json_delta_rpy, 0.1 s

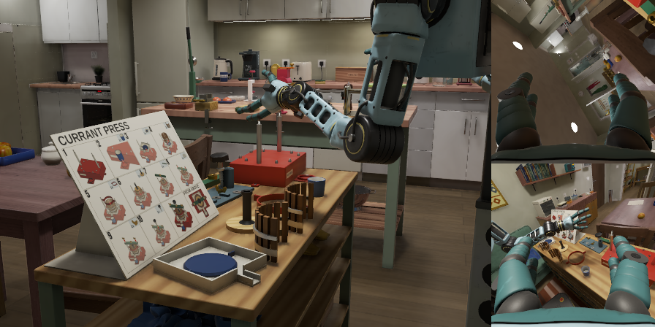R 306 -288 410, 51 84 -20, 81 -54 -23, 112, tips 19 -66 131, 19 66 131, -19 66 131, -19 -66 131. L 558 -5 294, 91 -42 -4, 23 58 -78, 112, tips 19 66 131, 19 -66 131, -19 -66 131, -19 66 131. Base. Camera -266 1236 424, 56 -80 -21, -82 -57 0

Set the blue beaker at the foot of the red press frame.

{"left": {"position": {"x": -15.3, "y": -20.4, "z": -28.8}, "rotation": {"roll": -6.0, "pitch": 13.2, "yaw": 1.8}}}
